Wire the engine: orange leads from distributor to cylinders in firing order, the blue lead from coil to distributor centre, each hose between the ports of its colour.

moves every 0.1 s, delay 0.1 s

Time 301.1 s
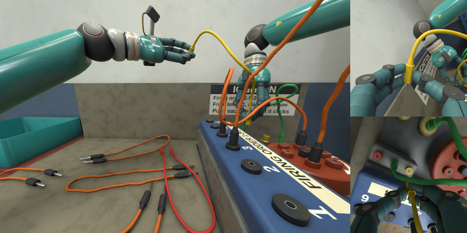C514 R559525340491598483548489413001t500490646i512510647m488506646e599463284 L509479347588497547540559430008t500513645i512489647m488487646e416515270 E496513

R503517499t500508496i500485492 L498529486
R502509499t500510495i500482491m500503501 L498523489
L499516493
L500508496
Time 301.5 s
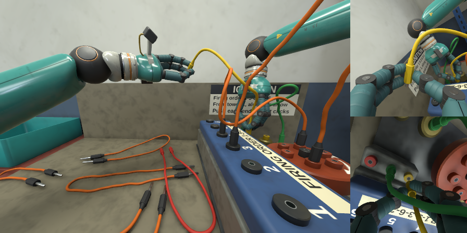C514 R560531339491598483548489413000t500491645i512509647m488507646e601466284 L508491342588497547539559430008t500513645i512489647m488487646e413523263 E496513

Rt500502500i500495499m500498499
Rt500503499i500493497m500497498
Rt500505499i500489496m500496498
Rt500507497i500486494m500496498
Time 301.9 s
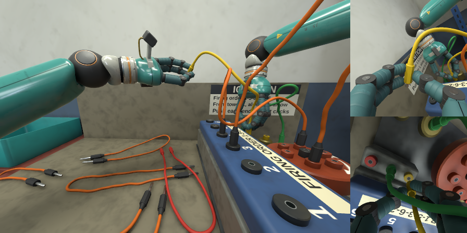C514 R560531339491598483548489413001t500490646i512510647m488506645e601466283 L508492341588497547539559429008t500513645i512489647m488487646e413525262 E496513

Rt500509496i500483492
R500503500501500500500t500512495i500481491m500497499
R500506499503500499500
R500508499
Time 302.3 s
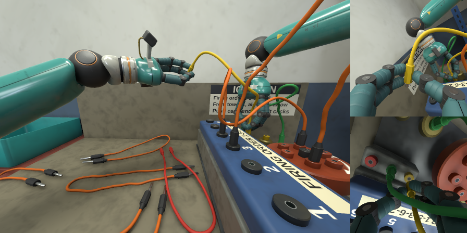C514 R560532339491598484548490413000t500490646i512509647m488506645e601466283 L508492341588497547539559429008t500513645i512489647m488487646e413525262 E496513

R500507500
R500506500501500500500
R499506500t500503499i500483492m500501501
R499506500t500505498i500486494
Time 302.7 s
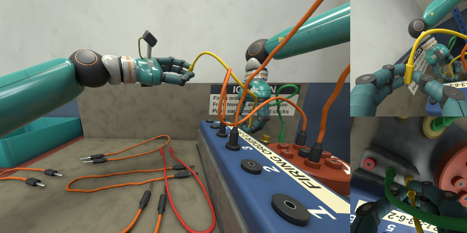C514 R560534339492599487548492413000t500491646i512509647m488505645e602467283 L508492341588497547539559429008t500513645i512489647m488487646e413525262 E496513

Rt500507496i500489495m500502501
Rt500510494i500492496m500503501
Rt500513493i500493497m500504502
Rt500514493i500493498m500504502
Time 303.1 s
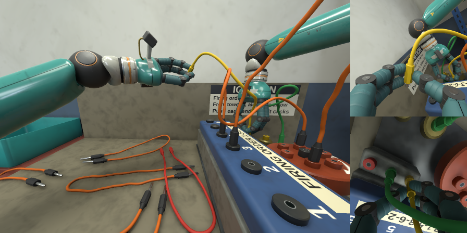C514 R560535339492599487548492413000t500491645i512509646m488506645e602467283 L508492341588497547539559429008t500513645i512489647m488487646e413525262 E496513

hold
Lm500508497
L500498501
hold
